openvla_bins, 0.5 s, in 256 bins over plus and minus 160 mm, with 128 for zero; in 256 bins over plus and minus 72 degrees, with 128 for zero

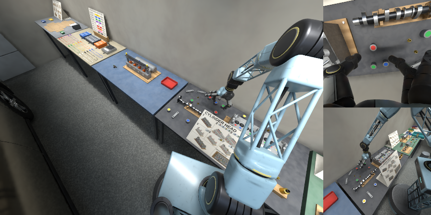R 489 -34 984, 0 57 82, -60 -66 46, 77, tips 0 -57 176, 30 125 157, 0 43 178, -30 125 157. Base. Camera 938, 0 -57 -82

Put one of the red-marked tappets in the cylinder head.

140 161 168 127 135 139 86 128 140 128 128 128 128 128 126 128 128 128 128 128 128 128
